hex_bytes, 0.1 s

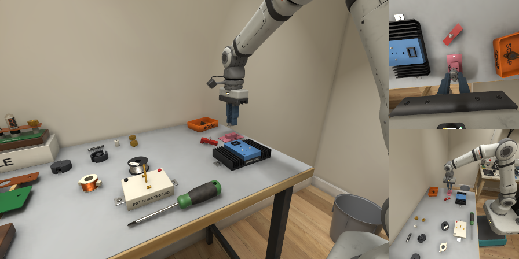R 133 214 657, 0 100 0, -46 0 89, 18. Base. Camera 1107, -1 35 94, 100 3 0

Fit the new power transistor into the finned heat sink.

8617347F6800800800FF6800800800
